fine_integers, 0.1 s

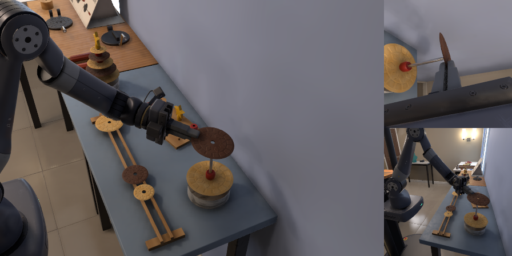R 583 -43 1084, 69 -71 -15, 10 -11 99, 4. Base. Camera 240 -704 1745, 35 68 -65, 90 -43 3
58280,-4292,108442,16294,6531,5717,350,0,0,0

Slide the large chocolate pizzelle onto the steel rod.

58337,-4356,107586,16286,6526,5723,474,3,21,3
